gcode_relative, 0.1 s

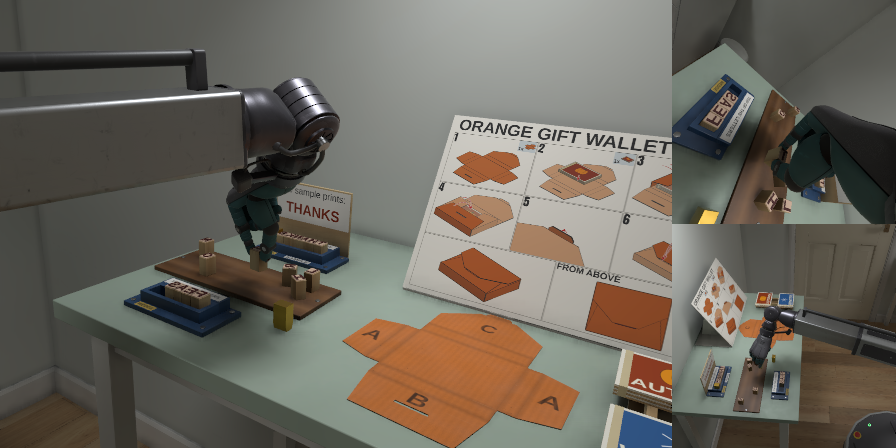R 736 -257 77, 17 -9 -98, 45 89 0, 0, tips 15 33 121, 16 62 122, 6 33 78, -8 29 70, -16 31 60. Base. Camera 81 -576 343, 91 29 -29, 31 -95 6

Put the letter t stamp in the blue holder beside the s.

G91 G1 X-9.6 Y14.0 Z0.5 A0.1 B0.1 C-9.7 S0.0
M100 (middle) -0.4 -0.2 -1.2
M100 (ring) 0.1 -0.3 -1.1
M100 (little) -0.7 0.0 -1.1
